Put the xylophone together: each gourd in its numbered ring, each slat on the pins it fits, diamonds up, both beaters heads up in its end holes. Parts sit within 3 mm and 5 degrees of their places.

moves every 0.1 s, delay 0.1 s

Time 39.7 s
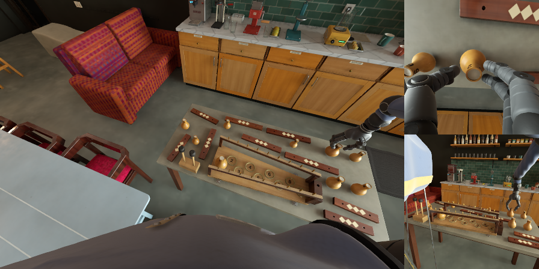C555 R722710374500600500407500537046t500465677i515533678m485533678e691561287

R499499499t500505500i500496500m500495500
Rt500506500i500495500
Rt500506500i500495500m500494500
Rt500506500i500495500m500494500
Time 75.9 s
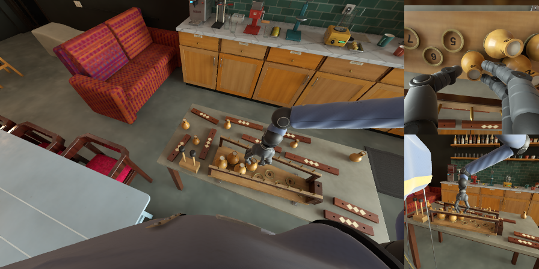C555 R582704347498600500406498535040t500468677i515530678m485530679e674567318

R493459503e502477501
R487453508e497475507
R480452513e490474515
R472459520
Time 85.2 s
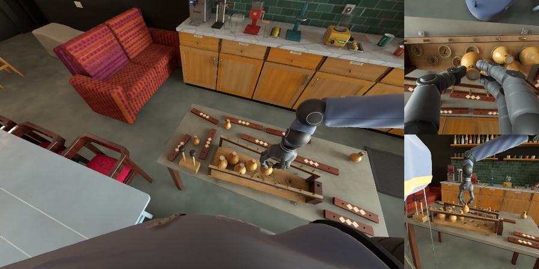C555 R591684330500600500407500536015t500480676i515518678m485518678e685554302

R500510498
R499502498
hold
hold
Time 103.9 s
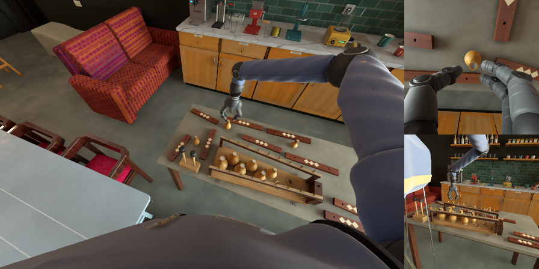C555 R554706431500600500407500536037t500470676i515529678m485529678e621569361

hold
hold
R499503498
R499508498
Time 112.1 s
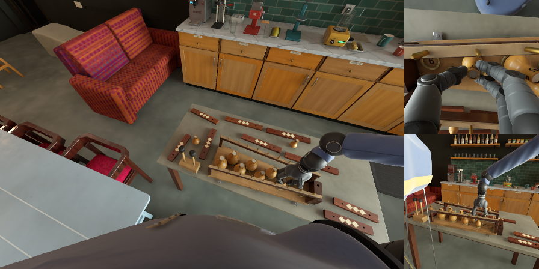C555 R618710319498600500407498537012t500482676i515517677m485516678e697563271

R499500499500498500500t500502499i500498499m500498499
R499500499500498500500t500499500i500501500m500501500
Rt500498500i500502500m500502500
Rt500497500i500503500m500504500
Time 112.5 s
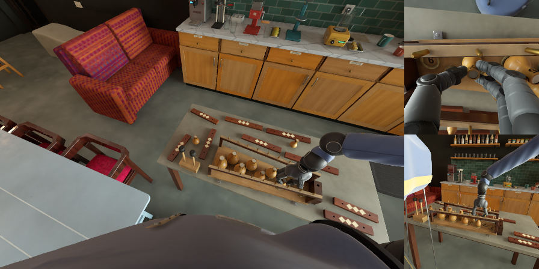C555 R618710319497600499406498535014t500481676i515518677m485516678e697563271

Rt500496500i500504500m500504500
Rt500493500i500508500m500509500
Ri500505500m500507500
hold
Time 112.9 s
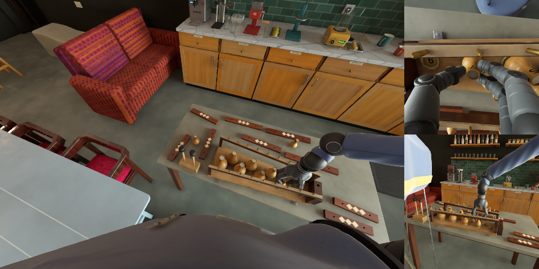C555 R618710319497600499406498535027t500475676i515524677m485523678e697563271

R499498500
R499494500t500498500i500502500m500502500
R499486499
R498474499
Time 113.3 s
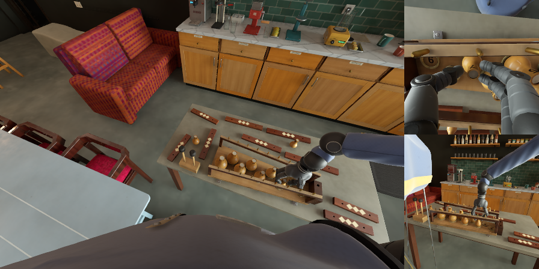C555 R618709319497600499406498535032t500472676i515526677m485526678e697563271

R497462500
R492458503
R483462509500500500500e499489507
R471473517e492491532
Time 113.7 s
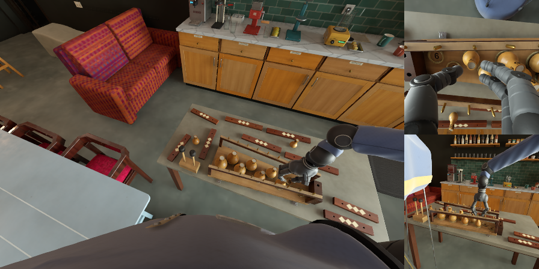C555 R617696320497600500406497535034t500471676i515527677m485527678e698559266

R459486525
R453495529
R450499530
R450500529
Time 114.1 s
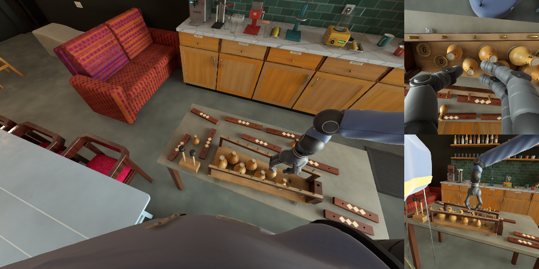C555 R603689329497600500406498535034t500471676i515527677m485527678e692557287

R450500527500500499500e466503563
R450500528e465503559
R450500530e462503555
R450501529e464506548
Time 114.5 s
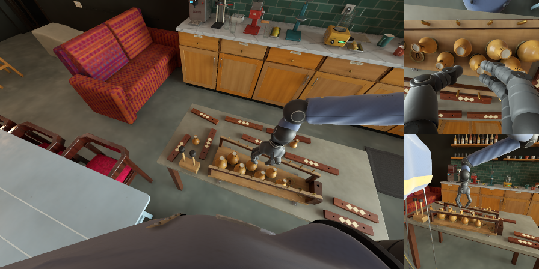C555 R580690343499600499406499535034t500471676i515527677m485528678e674559320

R450499529e460504546
R451500528e461503542
R451500529501501500500e460504539
R451500529e459505536
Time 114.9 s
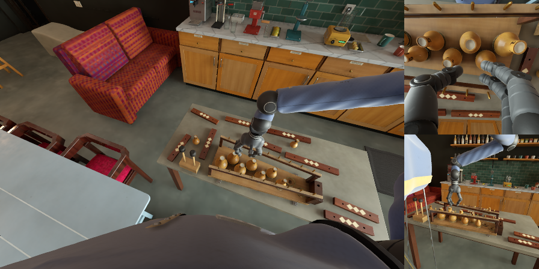C555 R561691355499600500406499535034t500471676i515527677m485528678e656561339

R450500529e458505534
R451500528e457505531
R451500528e456504529
R450500529
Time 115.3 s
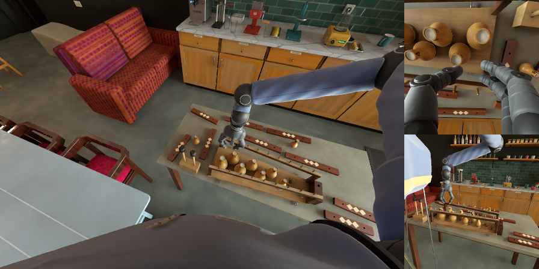C555 R541692367499600500407499536034t500471676i515527677m485528678e636562353

R450500529
R451500529
R451500529501500500500e452505521
R451500529e450501520
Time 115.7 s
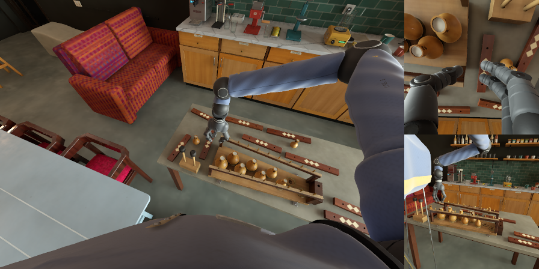C555 R523692378499600500407499536034t500471676i515527677m485528678e622564361

R451500529e452503517
R455502526501500500500
R461506523
R470514517
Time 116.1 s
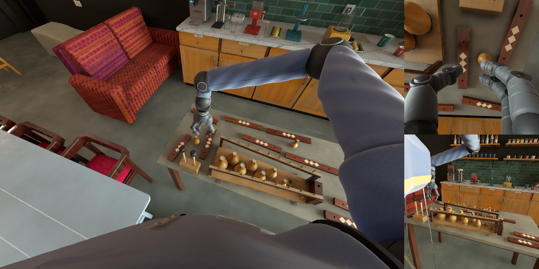C555 R502694391500600500407500536034t500471676i515527677m485528678e597566369

R482526509
R492530503
R498525500e494515499
R500515499501500500500
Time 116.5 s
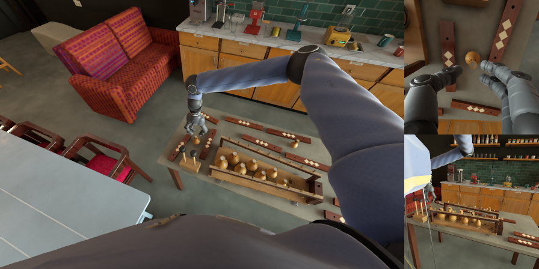C555 R496702395500600500407500536034t500471676i515527677m485528678e591572370

R500506499
hold
hold
hold
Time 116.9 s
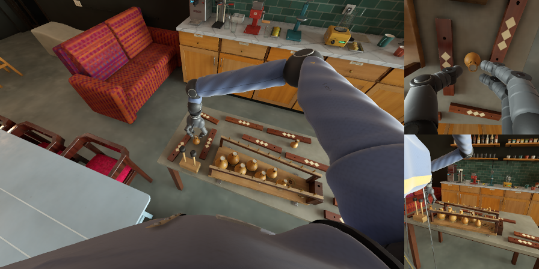C555 R495707395500600500407500536034t500471676i515527677m485528678e590574370

hold
hold
R500499498
hold
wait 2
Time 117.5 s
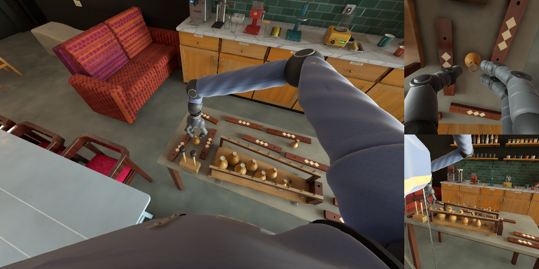C555 R496707395500600501407500536034t500471676i515527677m485528678e591574370

R500503501
R500508501499501500500
R500515500
R500518500
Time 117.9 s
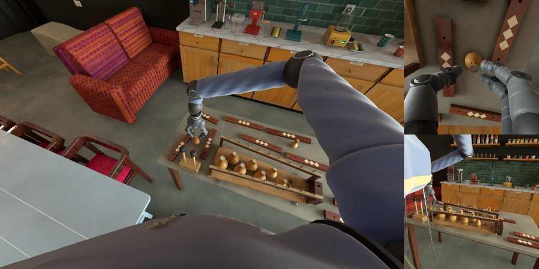C555 R496709396500600500407500537034t500471676i515527677m485528678e590575370

R500516499
R499510499
R499505499
hold
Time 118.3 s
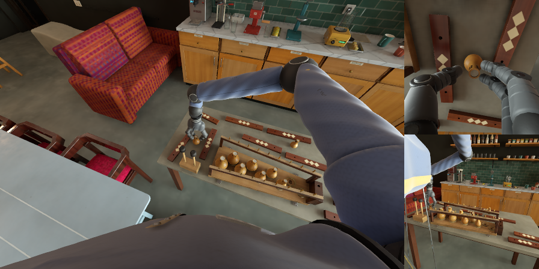C555 R496716396500600500407500537034t500471676i515527677m485528678e589580369

hold
hold
R499500499t500504500i500496500m500495500
hold
Rt500504500m500495500
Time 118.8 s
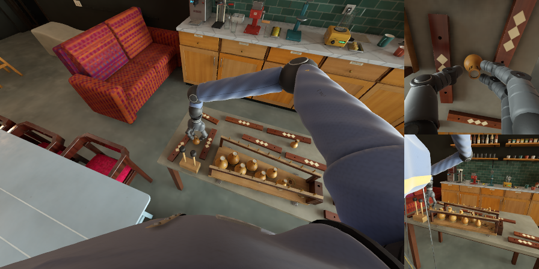C555 R496716396500600500407500537029t500474676i515525677m485524678e589580369

R499499499t500504500i500496500m500495500
Rt500504500m500495500
Rt500504500i500496500m500495500
Rt500504500i500496500m500495500
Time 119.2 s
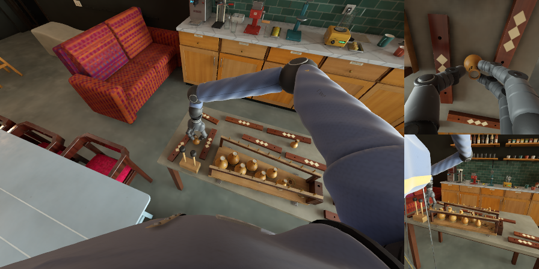C555 R496716396500600500407500537020t500478676i515521677m485519678e589580369

Rt500504501m500495500
Rt500504501i500496501m500495500
Rt500499500m500498500
Rt500503499i500499500m500498499
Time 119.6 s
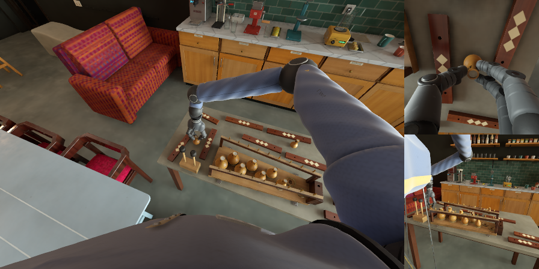C555 R496716396500600500407500537014t500481677i515518679m485515679e589580369

Rt500507497i500497498m500495498
Rt500512495i500494497m500493497
R499497499t500512495i500492497m500491497
R499490499i500492497
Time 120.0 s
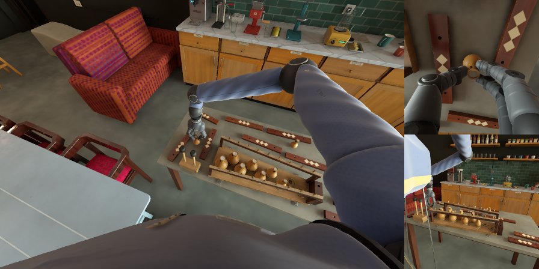C555 R496716396500600500407500537011t500483676i515517678m485515678e589580369

R500481498
R502467497e506479503
R505456495e511470503
R510448492
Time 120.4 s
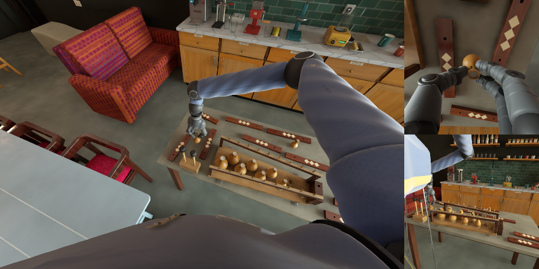C555 R497704395500600500407500537010t500483676i515517678m485514678e593572370

R517448486
R525453480
R532460475
R537469472e536469490
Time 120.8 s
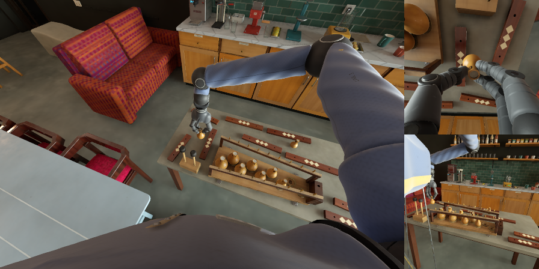C555 R507685388499600501407499537010t500483676i515517678m485514678e607561367

R541477469e536463489
R543485467
R545492464499500499500e546489480
R547495465e546495478
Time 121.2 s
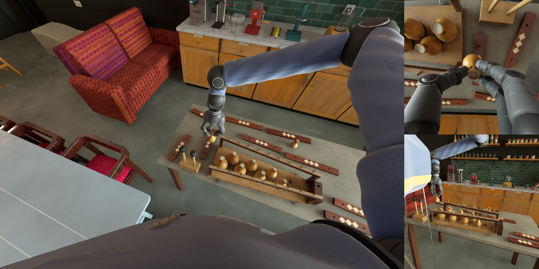C555 R523679376500600501407499537010t500483676i515517678m485514678e619551363

R546497465
R546497466
R546499464e546500470
R545497465e547496467
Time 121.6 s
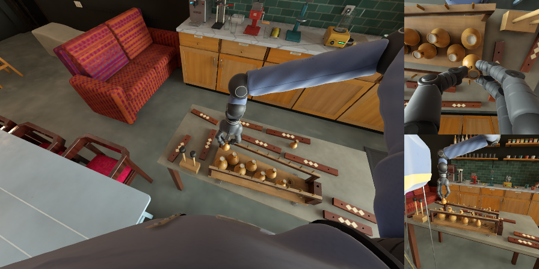C555 R544678361500600500407500537010t500483676i515517678m485514678e643550350

R545497465e545497465
R545496466500500499500e546499461
R546498465e548500456
R546497466e547500453
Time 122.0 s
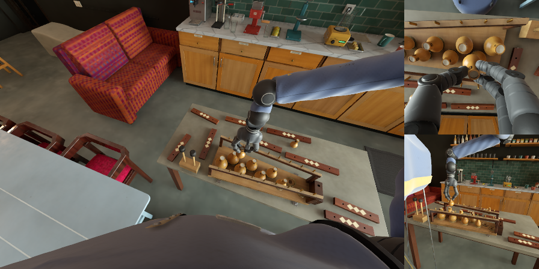C555 R564675346500600500407500537010t500483676i515517678m485514678e661547334

R547496468e546498448
R548498470e545501444
R550499472e546503436
R552494477e543499432
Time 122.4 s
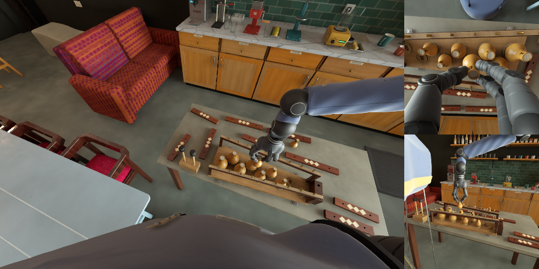C555 R584676334500600500407500537010t500483676i515517678m485514678e680548311

R553498479e540503428
R554497483e536504425
R555496486e531504424
R555497489t500510497i500491496m500491496e525505426
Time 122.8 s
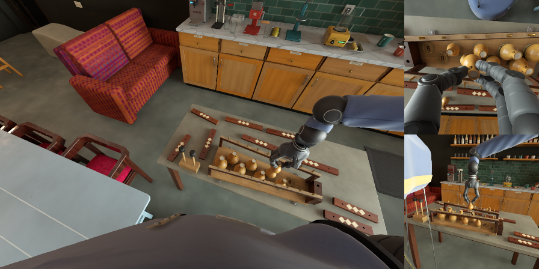C555 R603676328500600500407500537010t500483676i515517678m485514678e691549289

R555497491e521508427
R555499493
R551505492
R540516494
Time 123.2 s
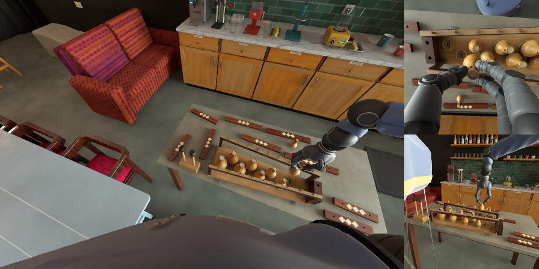C555 R629676325499600500407499537010t500483677i515516677m485514678e701552254

R527525496501500498500
R514525498
R504518499
R499509499
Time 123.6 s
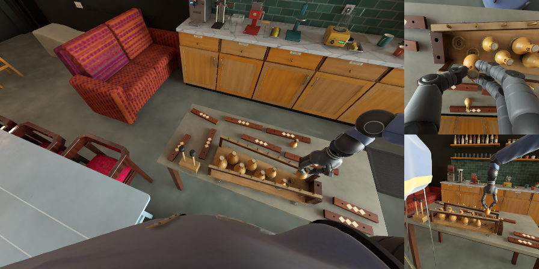C555 R637685324500600500407500537010t500483677i515516677m485514678e701554250

hold
hold
hold
hold
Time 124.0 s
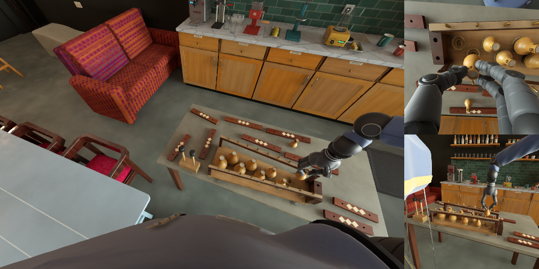C555 R637687324501600500407500537010t500483677i515516677m485514678e701555251

hold
hold
R498499500
hold
hold
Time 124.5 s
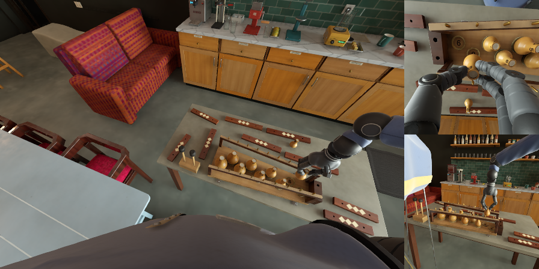C555 R637687324501600500407501537010t500483677i515516677m485514678e701554251

R499498499
hold
R499502499
R499511499
R498523500
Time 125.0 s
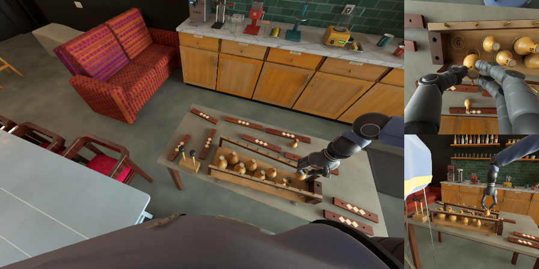C555 R637689324501600500407501537010t500483677i515516677m485514678e701555252

R498535501
R497540500e497506520
R499538499
R499528499
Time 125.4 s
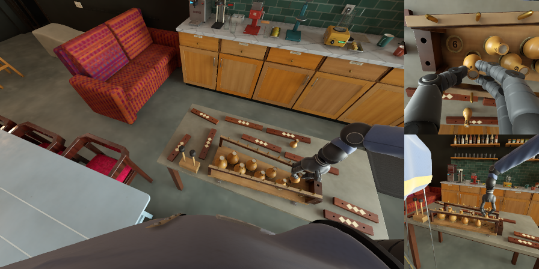C555 R636703324501600500407501537010t500483677i515516677m485514678e700557259

R499518498
R499508499
R499502498
hold
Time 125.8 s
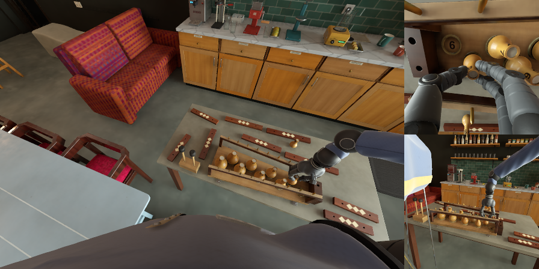C555 R636710324501600500407501537010t500483677i515516677m485514678e699559263

hold
hold
R499499500t500505498i500496499m500496499e500505496
R499500500t500499500i500499500m500499500e500506496
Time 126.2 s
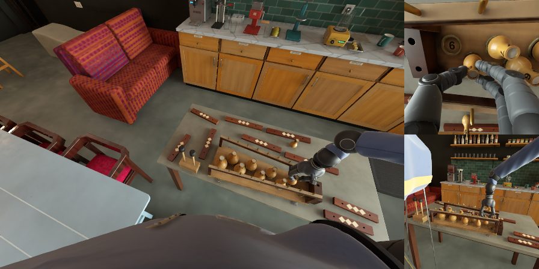C555 R636710324501600500407501537010t500483677i515517677m485514678e699559263

Rt500498500i500501500m500501500
Rt500497500i500503500m500503500
Rt500497500i500504500m500504500
Rt500493500i500509500m500510500
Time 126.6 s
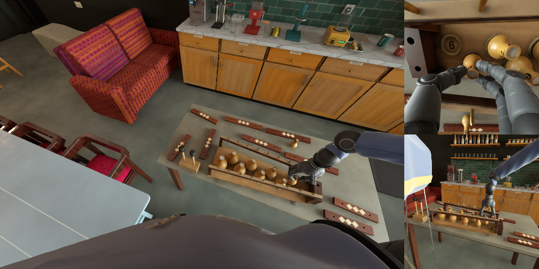C555 R636711324501600500407501537016t500479677i515519677m485516678e699560262

Ri500507500m500509500
Ri500504501
hold
hold
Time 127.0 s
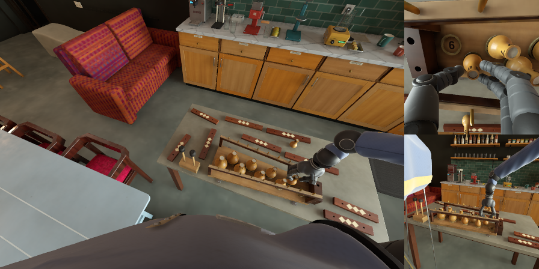C555 R636711324501600500407501537030t500473677i515526678m485525678e699560262

R499499498
hold
hold
hold
R499490499t500498500i500501500m500502500
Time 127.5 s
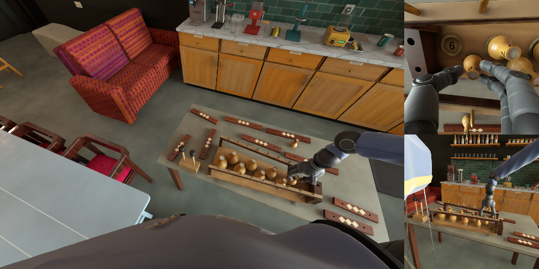C555 R636711324501600500407500537030t500473677i515526678m485525678e699561262

R499480499
R499467499
R499457499
R499448500
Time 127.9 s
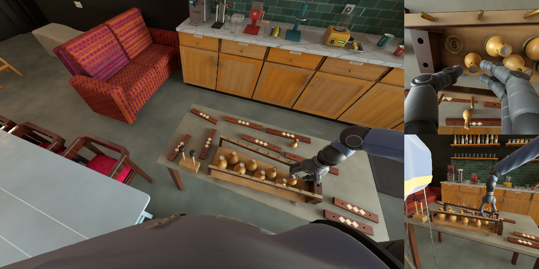C555 R636699324501600501407500537033t500471677i515526678m485527678e701558255

R500445502
R503448509
R506455516
R510470528
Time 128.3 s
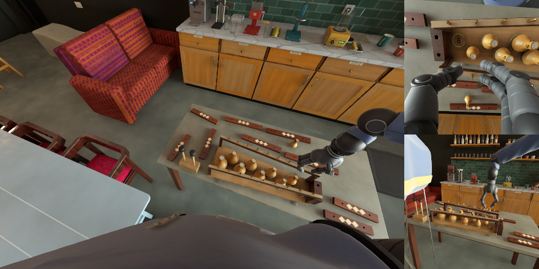C555 R638678328500600501407500537033t500471677i515526678m485527678e702554249

R515486537e498493524
R518502545
R519513547499500500500
R519520545
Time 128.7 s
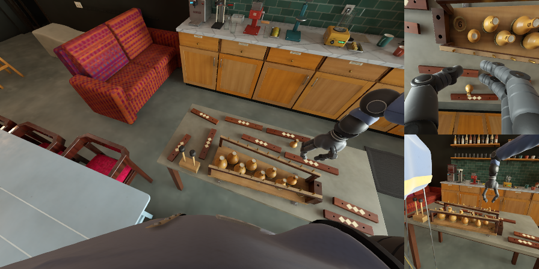C555 R644677342500600500407500537033t500471677i515526678m485527678e700552257

R519521546
R519521545e491503536
R519521545e489503538
R519521545e488505537
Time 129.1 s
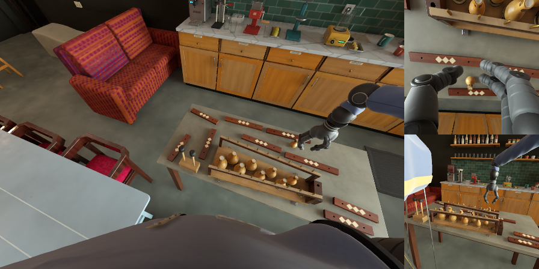C555 R654688364500600499407500536033t500471677i515526678m485527678e696553277

R518522544e486508538
R518522545e485511537
R517522543e484512536
R514523533e485513532
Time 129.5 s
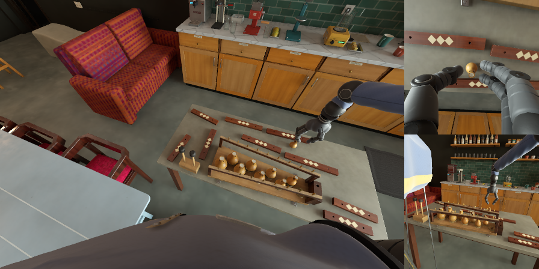C555 R661697381500600499407500536033t500471677i515526678m485527678e691556289

R510520524
R505519511
R501516503501500500500
R499509498
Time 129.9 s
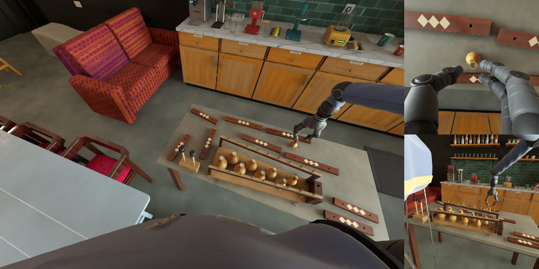C555 R665706389500600499407500536033t500471677i515526678m485527678e686560299

hold
R499498499
hold
R499499499
R499503499501500499500
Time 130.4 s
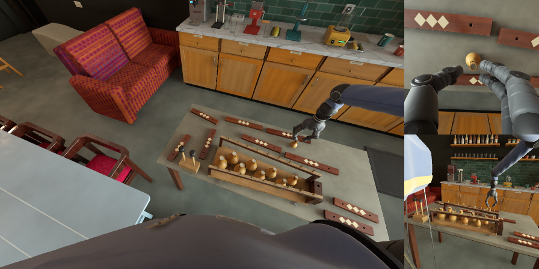C555 R665707389500600499407500536033t500471677i515526678m485527678e686561300

R500508498
R499514498
R499517498
R499515499
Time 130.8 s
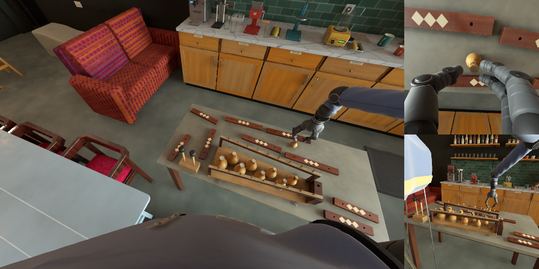C555 R665711389501600500407501536033t500471677i515526678m485527678e685563300

R499510499
R499504499
hold
hold
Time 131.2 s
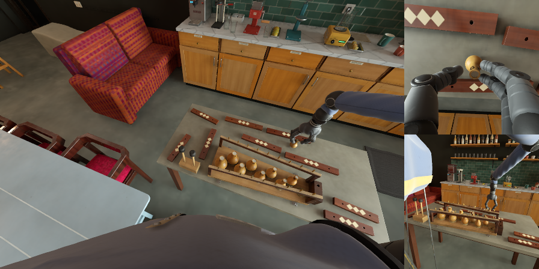C555 R665717389500600500407501536033t500471677i515526678m485527678e684566302

hold
hold
R498499500t500505500i500495500m500496500
Rt500506500i500494500m500495500
R499499499t500506500m500495500
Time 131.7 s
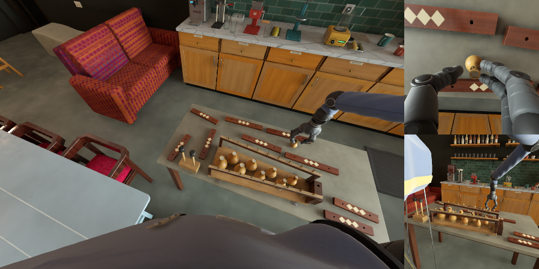C555 R665717389500600500407500536029t500474677i515524678m485526678e684566302

Rt500506500i500494500m500495500
Rt500506500i500494500m500495500
Rt500506500i500494500m500495500
Rt500506500i500494500m500495500
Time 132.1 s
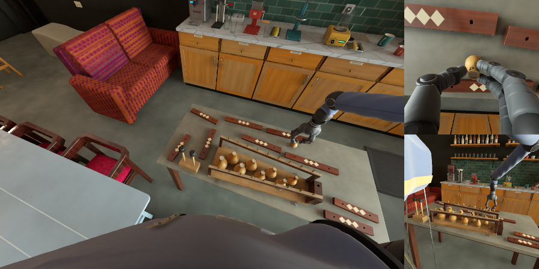C555 R665717389501600500407500536015t500481677i515517678m485519678e684566302

Rt500503500i500494500m500495500
Rt500503499i500498499m500498499
Rt500507496i500495497m500494497
Rt500512494i500493496m500492496
